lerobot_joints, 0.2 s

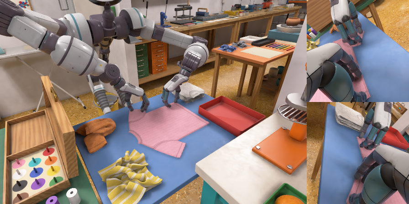R joints -28 139 35 131 47 -19 54, 554 -71 21, 0 0 -100, 50 87 0, 37, tips 22 29 153, 30 87 155, 5 87 154. L joints 90 53 -65 113 95 -66 -40, 620 121 21, 0 0 -100, 0 100 0, 37, tips 21 -29 153, 30 -88 154, 6 -87 154. Torso joints 364. Base. Camera 1353 -464 585, -73 46 -51, 55 83 -5
{"right_j1.pos": -28.0, "right_j2.pos": 139.1, "right_j3.pos": 35.2, "right_j4.pos": 130.8, "right_j5.pos": 46.6, "right_j6.pos": -19.1, "right_j7.pos": 54.3, "right_grip.pos": 31, "right_thumb_x.pos": 21.6, "right_thumb_y.pos": 29.2, "right_thumb_z.pos": 153.4, "right_index_x.pos": 30.1, "right_index_y.pos": 86.5, "right_index_z.pos": 154.7, "right_middle_x.pos": 5.4, "right_middle_y.pos": 87.1, "right_middle_z.pos": 154.3, "left_j1.pos": 89.7, "left_j2.pos": 53.2, "left_j3.pos": -65.0, "left_j4.pos": 112.5, "left_j5.pos": 94.7, "left_j6.pos": -65.7, "left_j7.pos": -39.6, "left_grip.pos": 31, "left_thumb_x.pos": 21.4, "left_thumb_y.pos": -29.5, "left_thumb_z.pos": 152.6, "left_index_x.pos": 30.2, "left_index_y.pos": -87.6, "left_index_z.pos": 154.5, "left_middle_x.pos": 5.7, "left_middle_y.pos": -86.6, "left_middle_z.pos": 154.4, "t1.pos": 364.2, "forward.pos": 0.0, "left.pos": 0.0, "turn_left.pos": 0.0}

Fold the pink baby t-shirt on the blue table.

{"right_j1.pos": -28.3, "right_j2.pos": 139.2, "right_j3.pos": 35.2, "right_j4.pos": 130.7, "right_j5.pos": 46.4, "right_j6.pos": -19.2, "right_j7.pos": 54.3, "right_grip.pos": 14, "right_thumb_x.pos": 22.6, "right_thumb_y.pos": 45.2, "right_thumb_z.pos": 149.9, "right_index_x.pos": 29.1, "right_index_y.pos": 76.3, "right_index_z.pos": 152.1, "right_middle_x.pos": 6.0, "right_middle_y.pos": 81.5, "right_middle_z.pos": 152.8, "left_j1.pos": 89.6, "left_j2.pos": 53.1, "left_j3.pos": -65.1, "left_j4.pos": 112.4, "left_j5.pos": 94.6, "left_j6.pos": -65.7, "left_j7.pos": -39.7, "left_grip.pos": 11, "left_thumb_x.pos": 23.0, "left_thumb_y.pos": -49.9, "left_thumb_z.pos": 148.1, "left_index_x.pos": 29.2, "left_index_y.pos": -74.3, "left_index_z.pos": 151.4, "left_middle_x.pos": 5.7, "left_middle_y.pos": -80.0, "left_middle_z.pos": 152.8, "t1.pos": 364.0, "forward.pos": 0.1, "left.pos": 0.0, "turn_left.pos": 0.0}
